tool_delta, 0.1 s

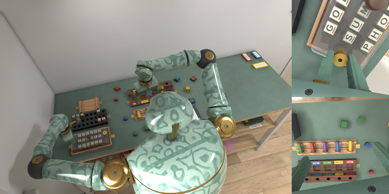R -46 820 666, 0 100 0, -91 0 -42, 110. L -512 1067 560, 0 100 0, 46 0 -89, 23. Base. Camera 1140, -5 77 63, 100 6 0

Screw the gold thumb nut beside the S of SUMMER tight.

R500500500 L500500501500500545492 B500500500
